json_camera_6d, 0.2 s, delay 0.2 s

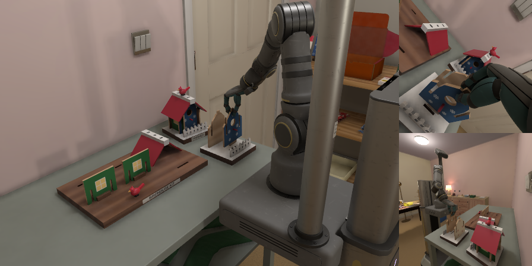R 118 -72 1311, 1 89 46, -80 -27 54, 1, tips 13 33 105, 18 47 105, 4 46 103. Base. Camera 688, -3 -89 -45
{"arm": {"position": [0.118, -0.072, 1.311], "rotation": [-0.604, 0.375, -0.704, -0.797, -0.273, 0.538], "gripper": 0.001, "thumb": [0.013, 0.033, 0.105], "index": [0.018, 0.047, 0.105], "middle": [0.004, 0.046, 0.103]}, "base": [0.000, 0.000, 0.000]}

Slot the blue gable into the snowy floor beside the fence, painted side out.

{"arm": {"position": [0.120, -0.065, 1.315], "rotation": [-0.619, 0.334, -0.711, -0.786, -0.286, 0.549], "gripper": 0.000, "thumb": [0.013, 0.049, 0.098], "index": [0.017, 0.040, 0.102], "middle": [0.004, 0.039, 0.100]}, "base": [0.000, 0.000, 0.000]}
